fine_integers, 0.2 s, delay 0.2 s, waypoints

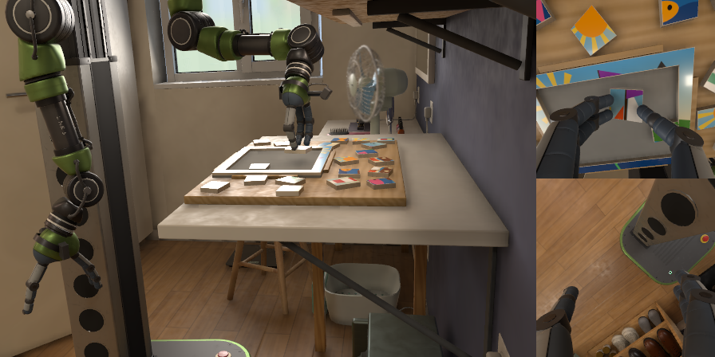R -105 -266 677, -8 11 -99, 67 74 3, 126, tips 0 -75 146, 12 74 147, -12 74 147. L 406 -17 939, 0 1 -100, -39 -92 -1, 31, tips 0 24 145, 12 -24 147, -12 -24 147. Base. Camera 422 -1253 1166, -7 97 -25, 100 6 -5
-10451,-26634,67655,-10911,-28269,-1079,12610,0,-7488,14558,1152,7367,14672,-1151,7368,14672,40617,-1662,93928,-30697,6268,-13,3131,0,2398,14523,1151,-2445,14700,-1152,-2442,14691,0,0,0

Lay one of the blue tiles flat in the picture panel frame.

-10455,-26649,67649,-10990,-28332,-1197,12610,0,-7483,14560,1151,7361,14675,-1151,7361,14675,42591,2067,92528,-31112,3003,-84,1640,0,1100,14121,1152,-1343,14399,-1151,-1341,14390,-3,20,0
